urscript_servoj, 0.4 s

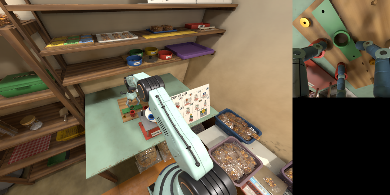R joints -3 59 58 0 58 67, 657 37 901, 0 0 -100, 43 -90 -1, 70, tips 0 -43 146, 38 21 147, -37 21 146. Torso joints 320. Base. Head -24 44. Camera 44 177 1576, 65 -30 -70, -41 -91 0
servoj([-0.0543, 1.0352, 1.0188, -0.0001, 1.0210, 1.1760])
rq_move(130)
set_thumb([0.000, -0.043, 0.146])
set_index([0.038, 0.021, 0.147])
set_middle([-0.037, 0.021, 0.146])
set_torso([0.320])
set_base([0.000, 0.000, 0.0000])
set_head([-0.4248, 0.7691])

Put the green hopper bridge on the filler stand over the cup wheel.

servoj([-0.0648, 1.0751, 0.9837, -0.0014, 1.0172, 1.1523])
set_base([0.000, 0.000, -0.0001])
set_head([-0.4225, 0.7695])
